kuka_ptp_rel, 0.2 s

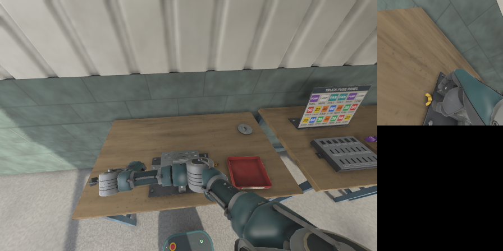R joints 47 -11 -90 77 12 -101 90, 422 208 908, -5 -17 -98, 99 -13 -2, 21, tips 15 22 125, 15 72 125, 6 43 74, -10 41 66, -22 39 59. Torso joints 848. Base. Head -8 47. Camera 132 -11 1569, 67 -10 -73, -14 -99 0

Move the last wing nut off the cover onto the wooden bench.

PTP_REL {A1 0.99, A2 2.49, A3 -1.17, A4 2.99, A5 1.28, A6 4.33, A7 -5.97}
GRIP(8.3)
SET_thumb({thumb_x 0.6, thumb_y 5.5, thumb_z -1.0})
SET_index({index_x 0.5, index_y -5.0, index_z -1.0})
